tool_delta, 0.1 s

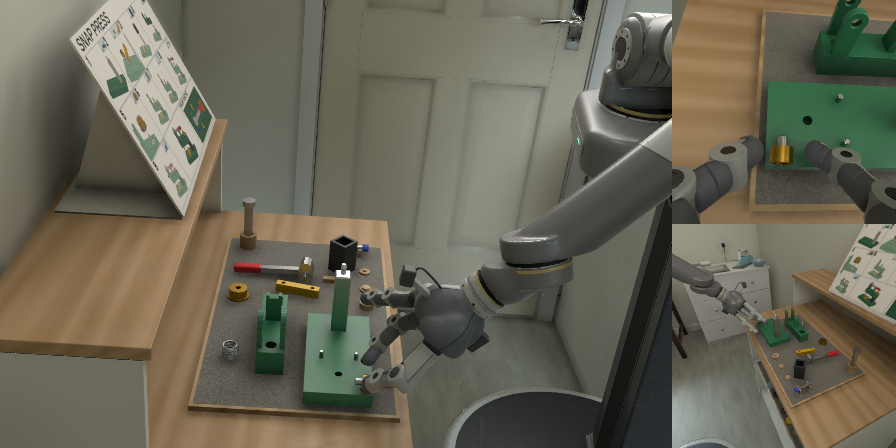R 108 714 947, -68 73 7, 4 -5 100, 33, tips 0 -30 176, 30 125 157, 0 27 178, -30 125 156. Camera 1546, 3 46 89, 100 -7 0

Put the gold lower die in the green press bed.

R491500509500500499500t500500500i500500500m500500500r500500500
